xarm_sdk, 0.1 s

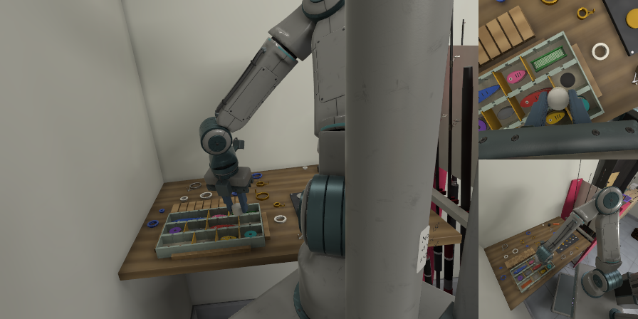R 434 -62 80, 12 -22 -97, -86 -51 1, 31. Base. Camera -170 331 485, 77 -53 -35, -60 -79 -12
arm.set_servo_cartesian([434.2, -61.9, 79.6, 179.4, -14.2, -59.4])
arm.set_gripper_position(238)
base.move(0.0, 0.0, 0.0)

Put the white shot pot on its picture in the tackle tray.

arm.set_servo_cartesian([444.5, -3.3, 69.8, 180.0, -13.9, -47.6])
arm.set_gripper_position(220)
